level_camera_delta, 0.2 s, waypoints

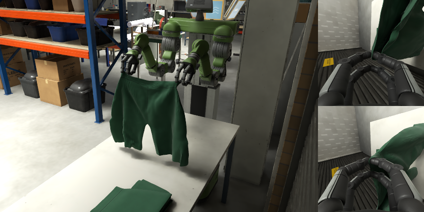R -185 421 1411, -33 58 -74, 30 81 50, 0, tips 19 -8 144, 18 5 143, -18 4 142, -18 -5 142. L 111 421 1244, -46 58 -67, 28 81 51, 0, tips 19 9 144, 18 -6 143, -18 -5 142, -18 4 142. Base. Camera 1702, 0 41 91, 100 -1 0

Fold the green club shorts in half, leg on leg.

R501500500500500500500t500524485i500468478m500470480r500530480 L500500500t500477487i500532479m500529481r500469479 B500500500
